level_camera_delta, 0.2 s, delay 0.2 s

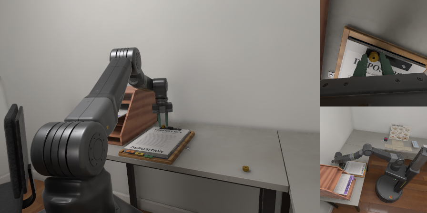R -4 372 1131, 0 100 0, 100 0 3, 28. Base. Camera 1209, -1 23 97, 100 6 0

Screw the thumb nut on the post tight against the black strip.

R500500500500453500499 B500500500
